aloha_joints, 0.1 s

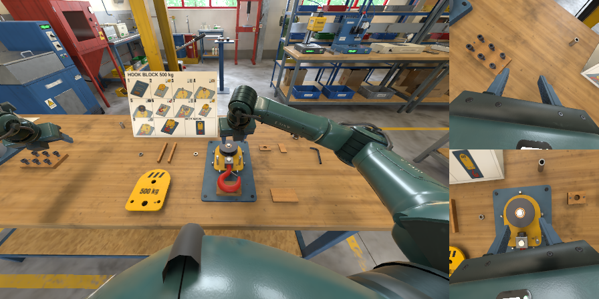R joints 70 33 -67 104 -126 94 64, 529 -131 975, 40 -1 -92, -4 -100 0, 60. L joints 62 58 -53 72 -126 62 28, 635 505 977, 60 20 -77, 29 -96 -3, 60. Torso joints 405. Base. Head -11 44. Camera 110 -16 1337, 71 -14 -69, -19 -98 0
[1.081, 1.017, -0.929, 1.252, -2.203, 1.081, 0.484, 0.55, 1.217, 0.582, -1.171, 1.808, -2.197, 1.649, 1.111, 0.54, 0.405, 0.000, 0.000, 0.000, -0.194, 0.762]

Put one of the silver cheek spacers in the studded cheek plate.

[1.082, 1.017, -0.929, 1.253, -2.203, 1.081, 0.484, 0.55, 1.241, 0.600, -1.156, 1.635, -2.164, 1.524, 0.866, 0.54, 0.405, 0.000, 0.000, 0.000, -0.194, 0.762]
